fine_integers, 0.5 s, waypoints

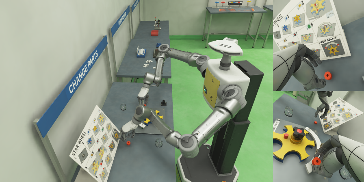R 575 -159 78, -3 3 -100, 67 74 0, 19, tips 16 33 134, 26 68 135, 7 67 135, -11 47 60. L 727 170 74, 0 0 -100, -97 -25 0, 46, tips 13 -20 134, 26 -81 135, 7 -82 136, -11 -44 71. Base. Camera 696 1084 1070, -4 -83 -56, -100 8 -5
57533,-15892,7785,-11102,-28942,-329,1853,1560,3263,13416,2608,6777,13534,699,6696,13520,-1105,4679,6027,72736,16956,7409,-24839,19189,48,4566,1347,-1963,13428,2566,-8139,13527,693,-8160,13569,-1068,-4381,7135,0,0,0

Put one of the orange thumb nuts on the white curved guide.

57559,-15941,6353,-11080,-28848,-406,365,1565,5081,12901,2354,5728,13177,671,6001,13229,-1104,4686,6029,72738,16951,7407,-24838,19188,53,4544,1388,-1959,13436,2565,-8200,13574,690,-8179,13574,-1067,-4390,7136,-2,2,2
